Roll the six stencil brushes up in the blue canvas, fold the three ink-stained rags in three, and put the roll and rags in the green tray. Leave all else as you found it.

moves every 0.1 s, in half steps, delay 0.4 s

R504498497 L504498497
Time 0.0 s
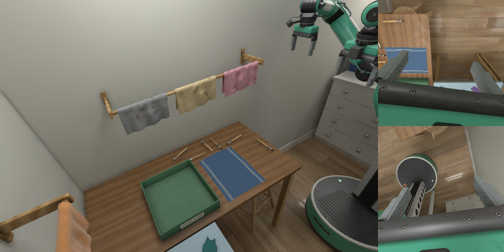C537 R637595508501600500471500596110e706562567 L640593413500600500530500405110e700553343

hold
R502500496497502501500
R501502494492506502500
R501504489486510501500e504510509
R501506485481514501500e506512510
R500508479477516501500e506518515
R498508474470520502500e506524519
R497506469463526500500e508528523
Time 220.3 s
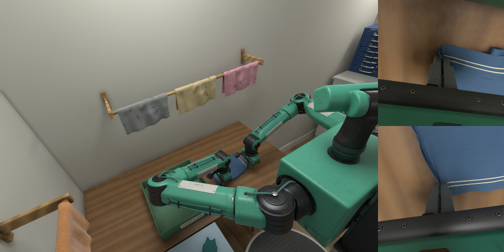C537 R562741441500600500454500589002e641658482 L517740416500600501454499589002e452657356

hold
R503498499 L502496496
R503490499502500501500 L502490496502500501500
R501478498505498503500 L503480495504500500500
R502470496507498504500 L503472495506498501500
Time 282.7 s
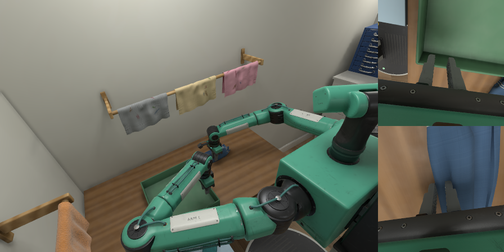C537 R512737462500600500453500588015e603660468 L493710387500600500453501588022e447644307

hold
hold
hold
hold
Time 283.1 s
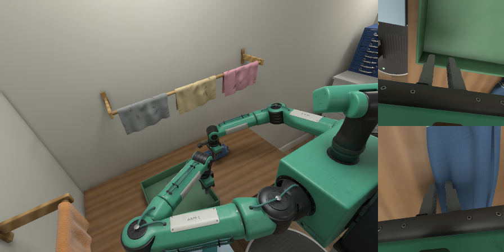C537 R512737463500600500453500588015e603661467 L493710387500600500453501588022e447644307

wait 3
R503496499
R503490499
R503484499
R502480496
R501476498
R502478501
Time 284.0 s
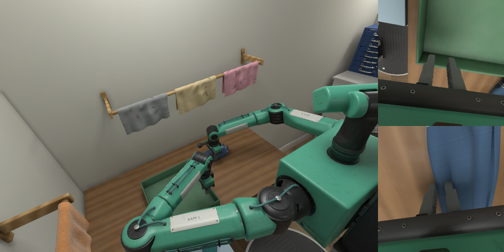C537 R512737463500600500453500588016e603661468 L493710387500600500453501588022e447644307

R499484506
R496488511
R494492515
R493498517
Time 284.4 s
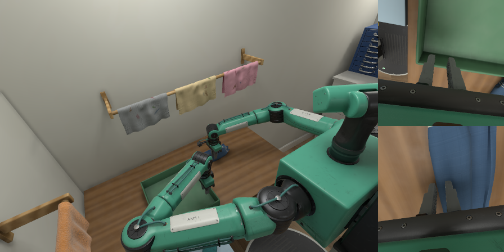C537 R512733463500600500453500588016e603659468 L493710387500600500453501588022e447644307

R495500513
R498498508
hold
hold
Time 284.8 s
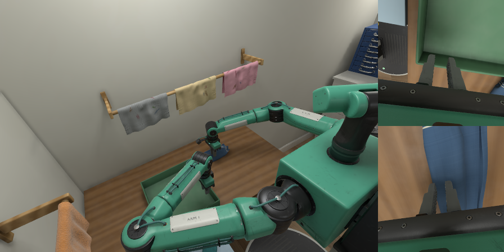C537 R510730465500600500453500588016e602658468 L493710387500600500453501588022e447644307

hold
hold
hold
R502500501
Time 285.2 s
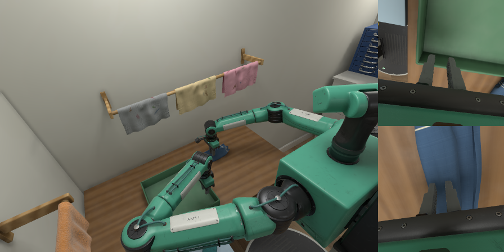C537 R509731467500600500453500588016e601658467 L493710387500600500453501588022e447644307

R502502501
R503504499
R504504497
R504502497
R503502499
R503504499
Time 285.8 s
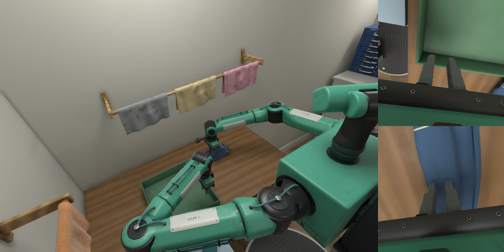C537 R509731468500600500453500588016e601659467 L493710387500600500453501588022e447644307

R503504499
R503502499
R503502499
R503502499
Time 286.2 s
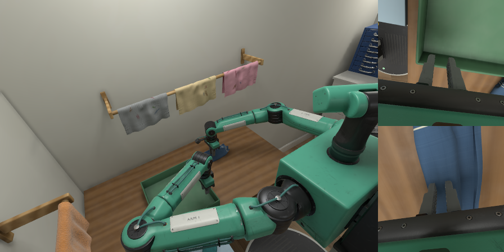C537 R509733468500600500453500588016e601659467 L493710387500600500453501588022e447644307

R503502499
R503504499
R503504499
R503498499
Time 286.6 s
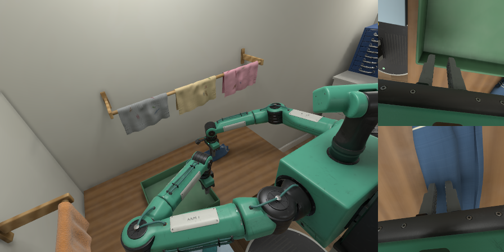C537 R509734468500600500453500588016e601660466 L493710387500600500453501588022e447644307

hold
hold
hold
hold
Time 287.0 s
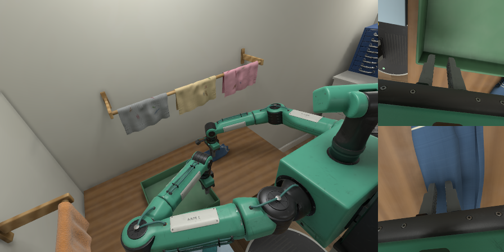C537 R509734468500600500453500588016e601660466 L493710387500600500453500588022e447644307

hold
hold
hold
R502498501
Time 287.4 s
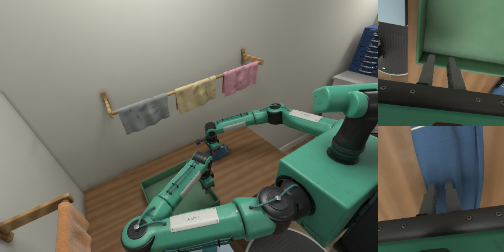C537 R509734468500600500453500588016e601660466 L493710387500600500453501588022e447644307

hold
R499498502
R500500504
R499500506
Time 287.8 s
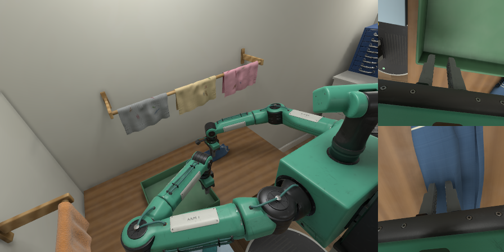C537 R509734468500600500453500588016e601660466 L493710387500600500453501588022e447644307

R498498508
R498500508
R499498506499500502497
R499498506
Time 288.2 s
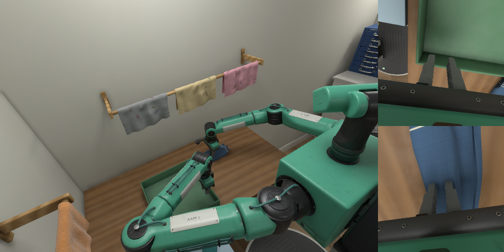C537 R509734469500600500453500588016e600660466 L493710387500600500453500588022e447644307

R498500508
R499498506
R499498506
R498500508
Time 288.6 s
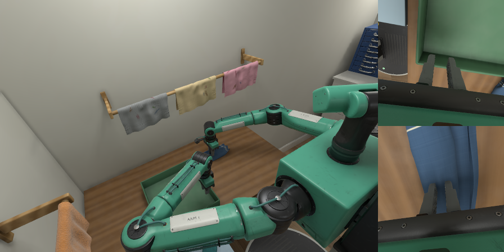C537 R508734470500600500453500588013e600661465 L493710387500600500453501588022e447644307

R498500508
R498500508
R498500508
R499498506
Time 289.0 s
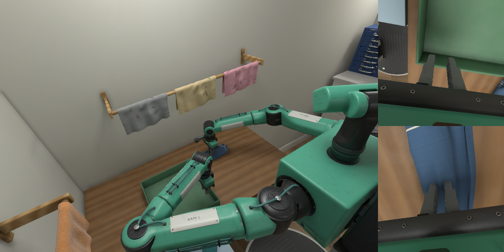C537 R507734472500600500453500588013e599661465 L493710387500600500453501588022e447644307

R499498506
R499500506
R499500506
R498500508
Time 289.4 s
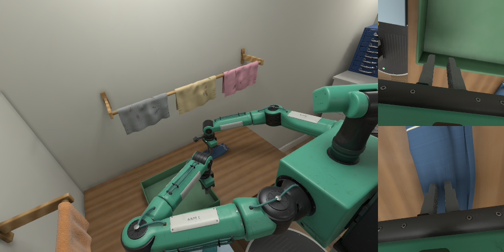C537 R506734474500600499453500588013e597661464 L493710387500600500453501588022e447644307

R498500508
R500498504
R501500503
R502500501
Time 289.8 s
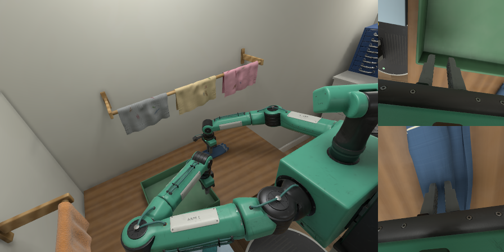C537 R505734475500600500453500588013e596661463 L493710387500600500453501588022e447644307

hold
hold
hold
R502500501
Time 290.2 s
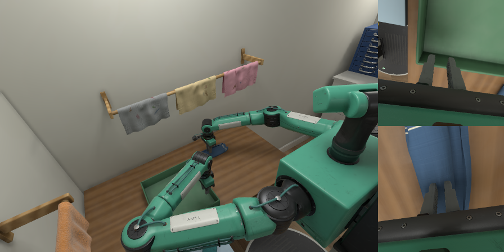C537 R504734477500600499453500589013e595661462 L493710387500600500453501588022e447644307

R501500503502500501500
R500498504504500502500
R499498506504500502500
R498500508504500502500
R498500508504500502500
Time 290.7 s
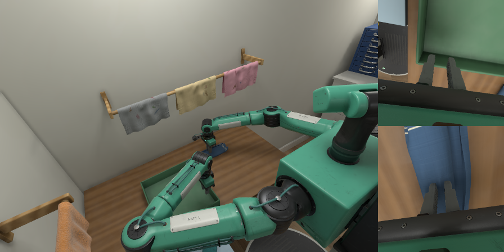C537 R504734477500600500453500589013e595661462 L493710387500600500453501588022e447644307

R499498506504500502500
R499498506505500503500
R498500508
R498498508504500502500
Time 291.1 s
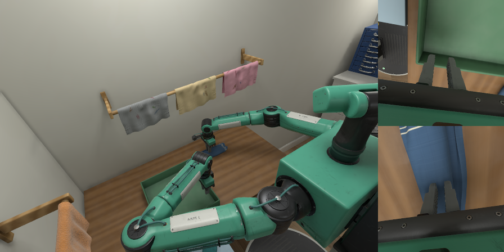C537 R503734478499600502454498589013e595661462 L493710387500600500453501588022e447644307

R498498508504500502500
R498498508504500502500
R498498508505500503500
R498498508
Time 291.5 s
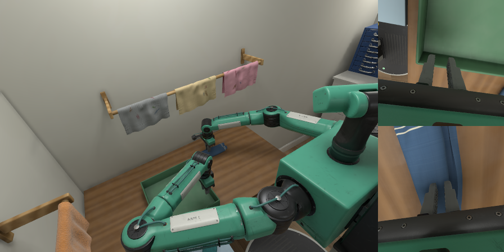C537 R502733480497600505454494588013e595661462 L493710387500600500453501588022e447644307

R499498506504500502500
R499498506504500502500
R498498508504500502500
R498498508504500502500
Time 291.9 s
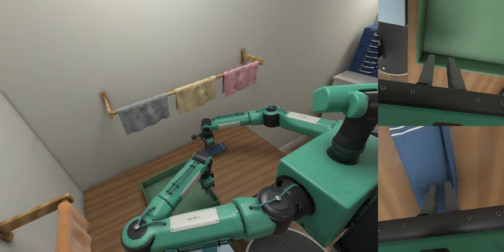C537 R502733482496600508454491588013e594660462 L493710387500600500453501588022e447644307

R499498506504500502500
R499498506504500502500
R500500504504500502500
R501500503
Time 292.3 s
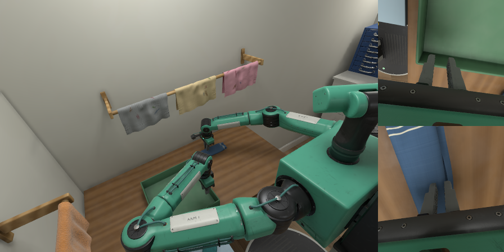C537 R500733484495599511454488588013e594660461 L493710387500600500453501588022e447644307

hold
hold
hold
R504496497
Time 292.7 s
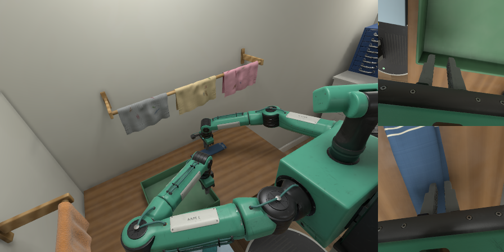C537 R500733485494599513454486588013e593660461 L493710387500600500453500588022e447644307

R504494497
R505488496
R506482494
R508482489
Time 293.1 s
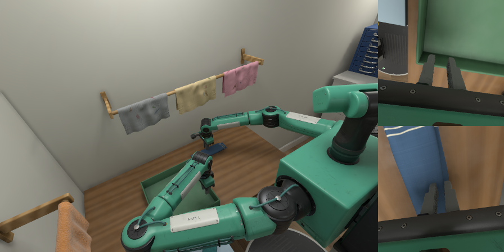C537 R500733485494599513454486588013e593660461 L493710387500600500453501588022e447644307

R512488482498500499500
R515494476496500500500
R515498472494500499500
R517500473495500497500
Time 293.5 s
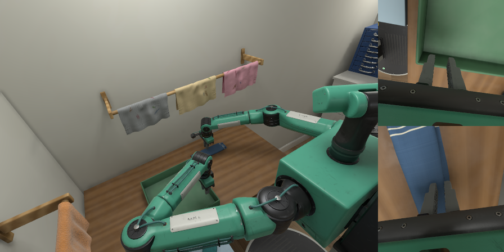C537 R500731485494599513454486588013e594659462 L493710387500600500453501588022e447644307

R516500475496498498500
R511500481
R508500489498500499500
hold
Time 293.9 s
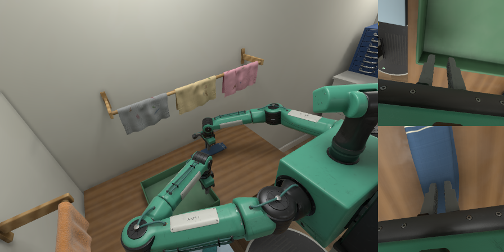C537 R503730479495599510454489588013e597659464 L493710387500600500453501588022e447644307

R504498497
hold
hold
hold
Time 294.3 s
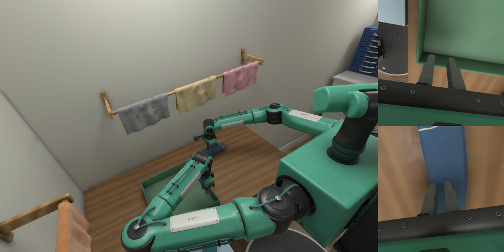C537 R505730476496600508453491588013e599659465 L493710387500600500453501588022e447644307

hold
R503500499
hold
R503502499
R502504501
R502504501
R503502499
R503502499
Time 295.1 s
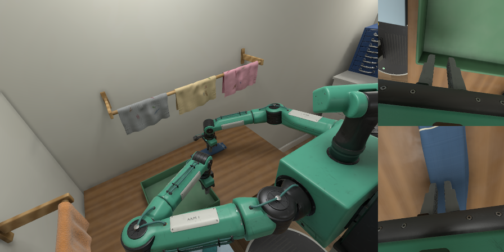C537 R505731476496600508453491588013e599659465 L493710387500600500453501588022e447644307

R503504499
R503504499
R503502499
R503502499
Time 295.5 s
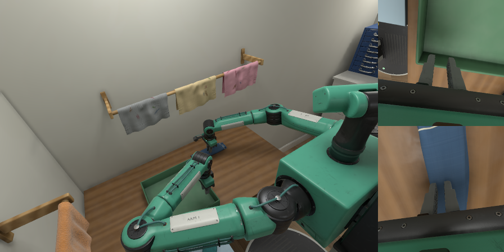C537 R505732476496600508453491588013e599660465 L493710387500600500453501588022e447644307

R503504499
R503504499
R503502499
R503502499
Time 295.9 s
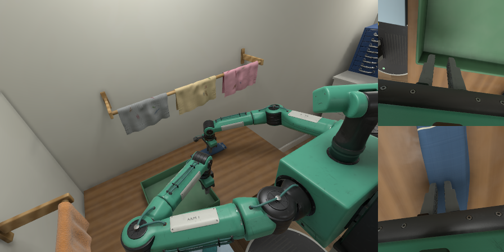C537 R505733476496600508453491588013e599661465 L493710387500600500453501588022e447644307

R503504499
R503504499
R503504499e491500495
R503498499e497504496
